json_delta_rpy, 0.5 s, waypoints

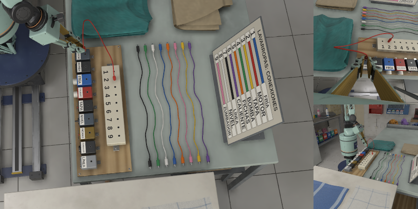R 480 -391 107, 50 -4 -87, -9 -100 0, 11. Base. Camera 644 -1233 1686, 7 33 -94, 99 -11 4

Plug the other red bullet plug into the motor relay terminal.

{"arm": {"position": {"x": 0.2, "y": -0.4, "z": -26.9}, "rotation": {"roll": -0.1, "pitch": 0.1, "yaw": -0.1}, "grip": 0.00}, "base": {"forward": 0.0, "left": -0.1, "turn_left": 0.0}}
